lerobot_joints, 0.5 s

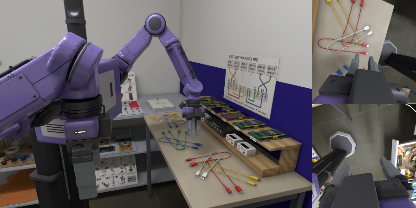R joints 136 106 75 142 -4 -159 86, 279 -360 315, 0 0 -100, 42 -91 0, 94. L joints 144 10 -3 117 39 -32 -86, 456 221 141, 8 -34 -94, -86 -50 10, 29. Torso joints 772. Base. Camera 479 -655 556, -22 93 -30, 97 22 -1
{"right_j1.pos": 135.7, "right_j2.pos": 106.3, "right_j3.pos": 74.7, "right_j4.pos": 141.7, "right_j5.pos": -3.6, "right_j6.pos": -159.4, "right_j7.pos": 86.2, "right_grip.pos": 100, "left_j1.pos": 144.2, "left_j2.pos": 9.7, "left_j3.pos": -2.9, "left_j4.pos": 117.2, "left_j5.pos": 39.2, "left_j6.pos": -32.4, "left_j7.pos": -86.4, "left_grip.pos": 31, "t1.pos": 772.4, "forward.pos": 0.0, "left.pos": 0.0, "turn_left.pos": 0.0}

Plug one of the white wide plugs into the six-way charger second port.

{"right_j1.pos": 135.6, "right_j2.pos": 106.3, "right_j3.pos": 74.9, "right_j4.pos": 141.7, "right_j5.pos": -3.4, "right_j6.pos": -159.5, "right_j7.pos": 86.3, "right_grip.pos": 100, "left_j1.pos": 119.3, "left_j2.pos": 15.9, "left_j3.pos": 23.9, "left_j4.pos": 86.8, "left_j5.pos": 10.0, "left_j6.pos": -56.8, "left_j7.pos": -93.1, "left_grip.pos": 31, "t1.pos": 772.4, "forward.pos": -0.2, "left.pos": 0.0, "turn_left.pos": 0.0}
